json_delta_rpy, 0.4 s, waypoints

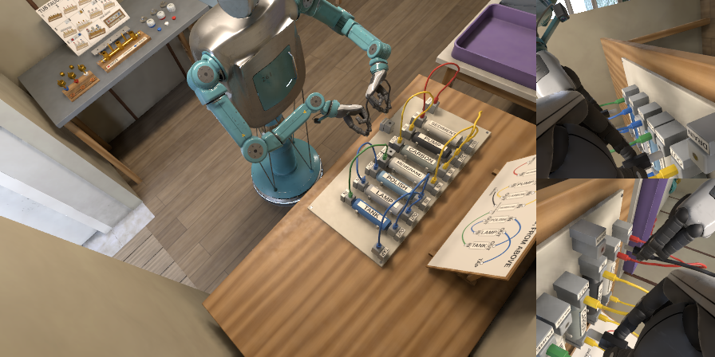R 503 74 154, 88 -16 -44, 18 98 0, 3, tips 16 33 124, 17 59 125, 7 45 63. L 492 214 137, 85 -16 -50, 18 98 0, 2, tips 16 -35 124, 16 -60 125, 7 -45 63. Base. Camera 870 -546 1147, -45 21 -87, 70 69 -20

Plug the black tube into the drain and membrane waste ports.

{"right": {"position": {"x": 15.3, "y": 0.2, "z": -10.1}, "rotation": {"roll": -0.3, "pitch": -0.6, "yaw": 0.1}, "grip": 0.00, "thumb": {"thumb_x": 1.6, "thumb_y": 15.0, "thumb_z": -5.0}, "index": {"index_x": 1.5, "index_y": -13.8, "index_z": -5.3}, "middle": {"middle_x": 0.0, "middle_y": -0.5, "middle_z": 0.2}}, "left": {"position": {"x": 22.6, "y": -0.4, "z": -21.5}, "rotation": {"roll": -0.3, "pitch": -0.5, "yaw": 0.0}, "grip": 0.00, "thumb": {"thumb_x": 1.5, "thumb_y": -15.5, "thumb_z": -5.2}, "index": {"index_x": 2.7, "index_y": 16.5, "index_z": -6.0}, "middle": {"middle_x": 0.0, "middle_y": -0.1, "middle_z": 0.0}}, "base": {"forward": 0.0, "left": -0.1, "turn_left": 0.0}}
